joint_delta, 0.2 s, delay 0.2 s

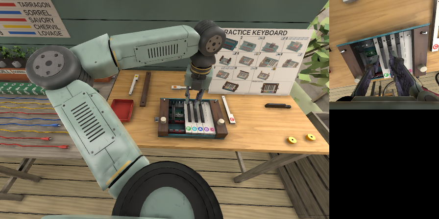R joints -51 108 75 122 67 93 -61, 597 -95 98, 0 0 -100, -22 -98 0, 25. Torso joints 573. Base. Camera 232 3 496, 62 2 -78, 4 -100 0

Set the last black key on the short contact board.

R712500546385526503628500 B500500500
